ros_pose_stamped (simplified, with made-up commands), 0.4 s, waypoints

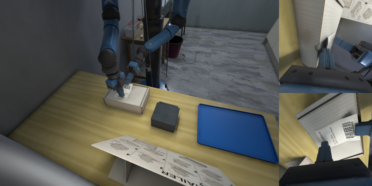R 616 16 101, 5 13 -99, -96 27 -1, 0. L 514 8 93, 89 -17 -42, 42 0 91, 0. Base. Camera 1019 301 635, -61 -27 -75, -32 94 -7
right_pose: {position: {x: 0.6156, y: 0.0158, z: 0.1014}, orientation: {x: -0.605, y: 0.793, z: 0.038, w: 0.059}}
right_gripper: {position: 0.0000}
left_pose: {position: {x: 0.5141, y: 0.0079, z: 0.0928}, orientation: {x: 0.626, y: 0.563, z: 0.328, w: 0.429}}
left_gripper: {position: 0.0002}
base: {forward: 0.0000, left: 0.0000, turn_left: 0.000}

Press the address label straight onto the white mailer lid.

right_pose: {position: {x: 0.6149, y: 0.0159, z: 0.0845}, orientation: {x: -0.604, y: 0.793, z: 0.037, w: 0.061}}
left_pose: {position: {x: 0.5146, y: 0.0078, z: 0.0933}, orientation: {x: 0.626, y: 0.563, z: 0.327, w: 0.429}}
left_gripper: {position: 0.0000}
base: {forward: 0.0001, left: 0.0000, turn_left: 0.000}
